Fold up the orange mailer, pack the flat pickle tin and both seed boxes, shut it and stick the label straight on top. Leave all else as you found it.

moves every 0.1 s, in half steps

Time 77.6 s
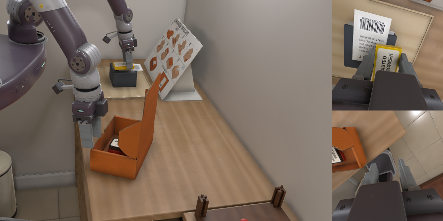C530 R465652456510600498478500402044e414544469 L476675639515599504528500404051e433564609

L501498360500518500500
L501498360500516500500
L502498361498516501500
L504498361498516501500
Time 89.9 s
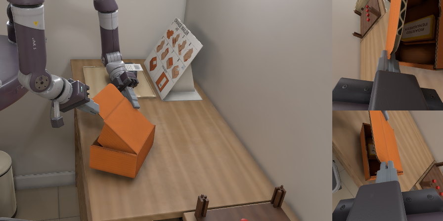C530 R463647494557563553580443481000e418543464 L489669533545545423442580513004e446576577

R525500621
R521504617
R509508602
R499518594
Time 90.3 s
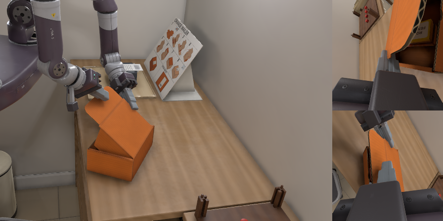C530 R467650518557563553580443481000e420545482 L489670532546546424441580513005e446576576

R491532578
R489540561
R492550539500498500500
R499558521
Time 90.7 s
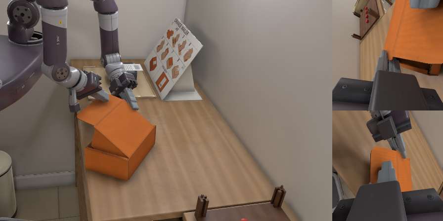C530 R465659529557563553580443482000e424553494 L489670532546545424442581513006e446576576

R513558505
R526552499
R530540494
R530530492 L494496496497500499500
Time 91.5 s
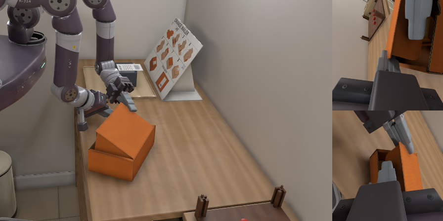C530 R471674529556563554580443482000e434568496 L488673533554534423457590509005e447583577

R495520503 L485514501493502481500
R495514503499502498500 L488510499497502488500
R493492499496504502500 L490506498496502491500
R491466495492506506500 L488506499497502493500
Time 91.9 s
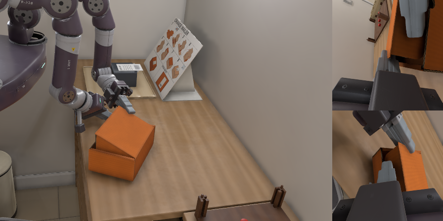C530 R469675529556565551581445481000e434570497 L487675533557526422466594507005e447590578

R488444493487510511500 L489504501497502495500
R489434486486512511500
R500446469489510510500 L496500500
R518464454493506508500
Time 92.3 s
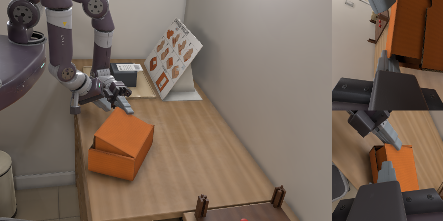C530 R468664524554574541584449480000e426554496 L486675533556526421467594507004e447592578

R529492446
R530518448
R521530461
R508526476
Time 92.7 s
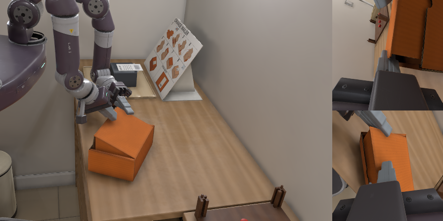C530 R474668514553575540585451480000e431556488 L486675533556526421467594507004e447592579

R501514488
hold
hold
hold
L492498506497500499517
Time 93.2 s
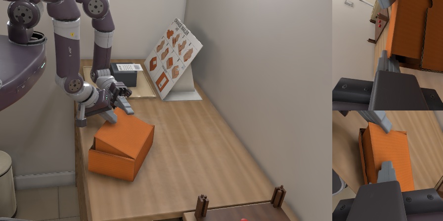C530 R474669513553575540584450480000e432558487 L486675533556526421467594507004e447592578

R496500500 L486498518
R492510502 L484488541
R487524502 L489470559500500500507
R486532503 L507438550500498500500
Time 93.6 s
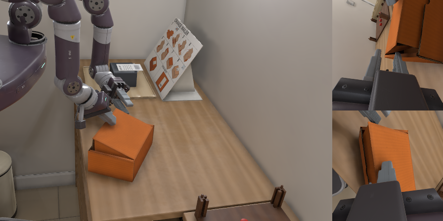C530 R473672513553575540584450480000e433560488 L483673541557525422467594507028e445589586

R486536503 L529414537498492501500
R489536501 L557434559495470504500
R491530500 L578470593493444508506
R493524499 L590492617491428509500
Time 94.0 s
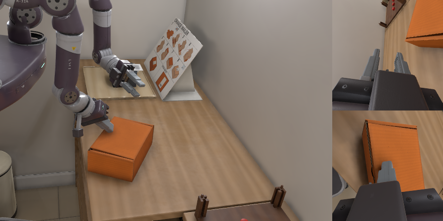C530 R472679514553574540584450480000e437567490 L495660556572525435464593496034e441578590

R496518500 L588502626491422509500
L579504635488416508500
R497500499 L567504639487414506507
R497484493 L552506644487412506500
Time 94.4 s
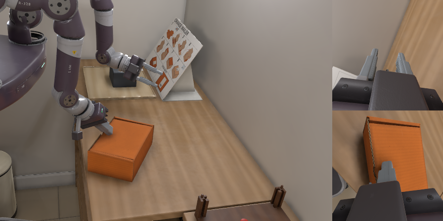C530 R471681514554574540584450480000e437569490 L512661585595526484470589467041e442579589

R497468484501500502500 L537506649487410504500
R507456463505500511500 L520502651487410502500
R517458443510498520500 L506502646487410500506
R525468428512498525500 L494504634485410496500
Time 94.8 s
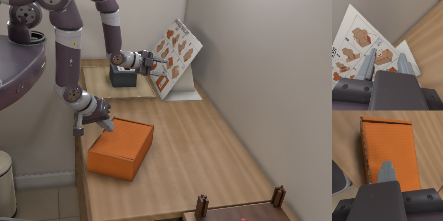C530 R473673507547577543588457479000e436560480 L517662618586529542498584446047e446580587

R529480422514498529500 L481506622487410495500
R529484422514498529500 L467506611488410494500
R527482423512498530500 L457504603488410490506
R527482423512498530500 L449504591491410486500
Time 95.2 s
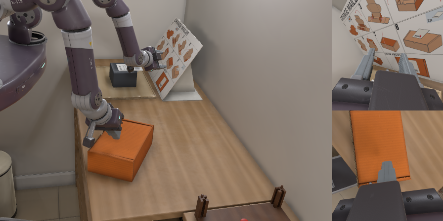C530 R480669490529581551595480477000e442556464 L512664643545531583539577450053e453585587

R526484425511498528500 L444504576492410488500
R520486439510498524500 L442506559494412487500
R511490455507498519500 L442506546496412487504
R505494478504500509500 L443508534497414486500
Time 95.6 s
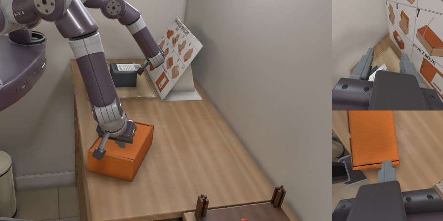C530 R485666476514581557598499478000e444559454 L500665657488534593570570484057e460596590

R499496494 L445508524499418485500
R498498501500500500500 L457506516498436487500
L470504508498458492500
L483500502501480497500
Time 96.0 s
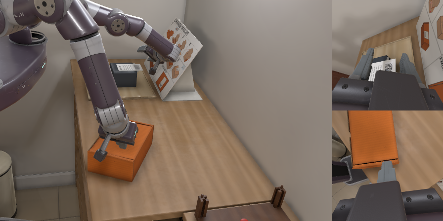C530 R485666475513581558597500478000e445560453 L491667661449538577575563518057e462614596

L493498499502494499500
hold
hold
L489520496
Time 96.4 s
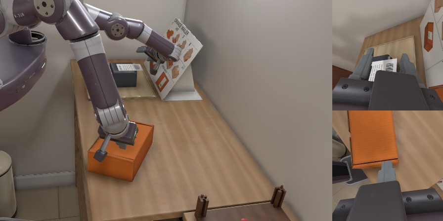C530 R485666475513581558597500478000e445560453 L491667661447538576575563521057e462616597

L480544496
L473554495
L470554492
L471532492
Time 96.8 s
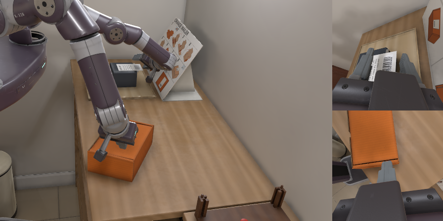C530 R485666475513581558597500478000e445560453 L486678660447537576575563521057e461621596

L477506493
L484480494
L494468496
R497498499 L498474496
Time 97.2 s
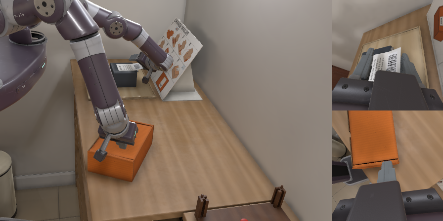C530 R485666475513581558597500478000e445560453 L483676659448538576575563521057e461614596

hold
hold
L498498501500500500460
L496498502500500500460e498510501
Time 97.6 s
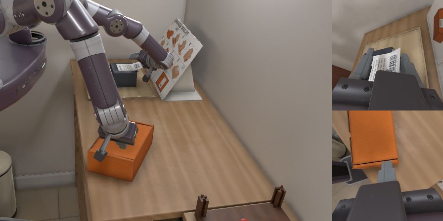C530 R485666475513581558597501478000e445560453 L483675659448538576575563521046e461613596

L494500501500500500460e498510501
L496498500500500500482e500508500
hold
hold
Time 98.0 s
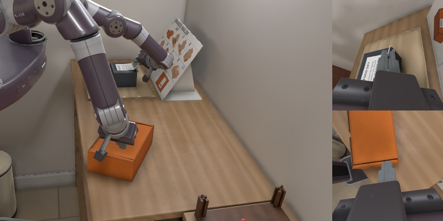C530 R485666475513581558597501478000e445559453 L483675659447538576575563521004e460614596

L497498499
hold
hold
L500482500
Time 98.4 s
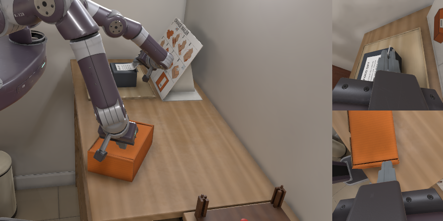C530 R485666475513581558597500478000e445559453 L483675659447538576575563521004e460614596

L503464501
L507442501
L511426499500502500500
L521424492502518504500
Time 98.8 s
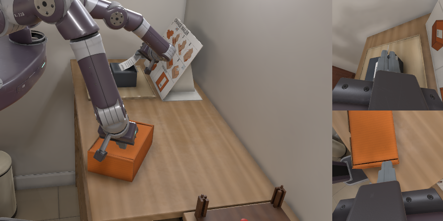C530 R485666475513581558597501478000e445559453 L485664660448538577575563520004e461604596

L533434482502536508500
L543462470504556513500
L549490459506572517500
L553506445506582517500
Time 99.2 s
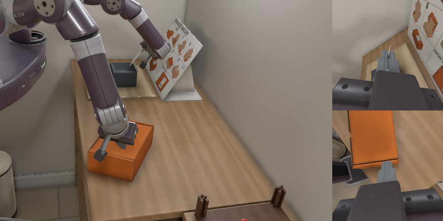C530 R485666475513581558597501478000e445560453 L495656654480531593571570492004e459589588

L554512436508584516500
L552514424510584515500e467480465
L549512412511584513500
L545512396512584512500
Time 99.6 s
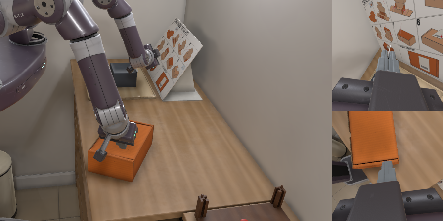C530 R485666475513581558597501478000e445560453 L507659637536525590545579459004e452583580

L543512382516582510500
L537512369517584507500
L529510362517584503500
L514510355516582501500
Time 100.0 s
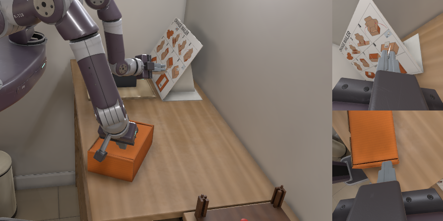C530 R485666475513581558597501478000e445560453 L515662609581520555511587452004e448584576

L501510355516580497500
L487508353514578493500
L476506354514574493500
L470506355514572491500
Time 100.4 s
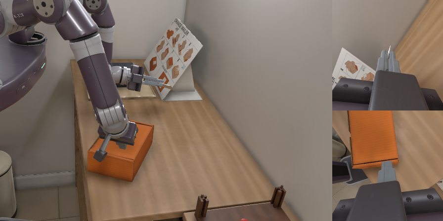C530 R485666475513581558597501478000e445560453 L513664577599515505488592464004e446587574

L464506357513572489500
L453506363512572488500
L440506371509570487500
L429506381506568486500
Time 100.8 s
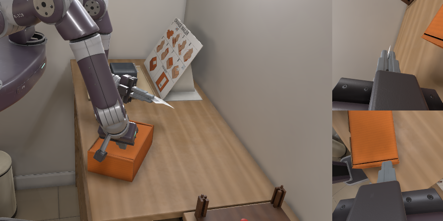C530 R485666475513581558597501478000e445560453 L503666546589510456480596481004e446592572

L419506388506566484500
L412506392504566485500
L407506396504564485500
L410506401503562483500
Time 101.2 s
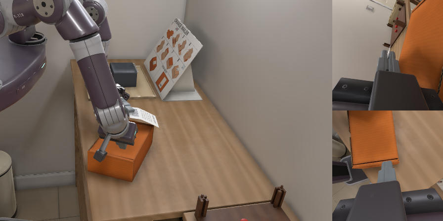C530 R485666475513581558597500478000e445560453 L484668522559505420484598494004e446597569

L413506409501560484500
L434504432501546488500
L457502457501530493500
L479500479500516496500
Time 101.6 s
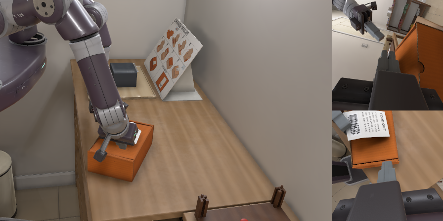C530 R485666475513580558597500478000e445560453 L469670505529503404490600500004e446600563

hold
hold
hold
hold
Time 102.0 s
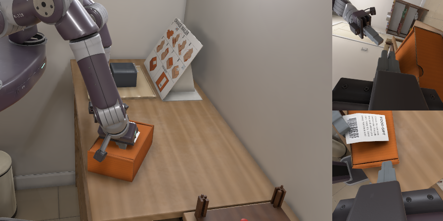C530 R485666475513580558597500478000e445560453 L469670505526502404491600500004e446600563

hold
hold
L501498502
hold
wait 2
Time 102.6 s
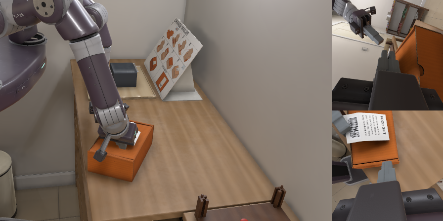C530 R485666475513580558597500478000e445560453 L469670505526502404492600500004e447600563

R501502520 L497510504503500512500
R507504541 L497522504507500523500
R512508565500502500500 L497526504509502527500
R516512583 L496528506508502530500
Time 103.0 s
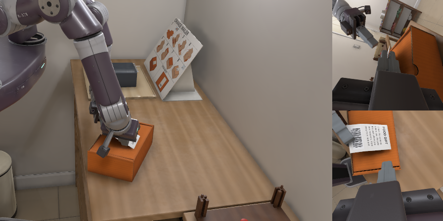C530 R487667483513580558597501477000e447560458 L469674505525511404478597505004e447599563

R519512591500502500500 L499522507506500526500
R519514589499504498500 L497516504508500521500
R512524574 L496508502504502513500
R510534557
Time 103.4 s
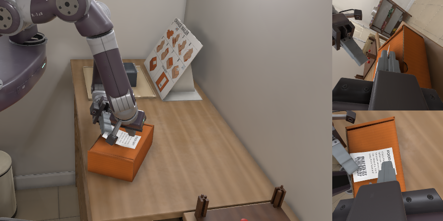C530 R490672502514581557597500475000e450563471 L469678506522518404462592509004e449599563

R507540532500502500500 L497498499500500500500
R501540511
R498532501
R497522499
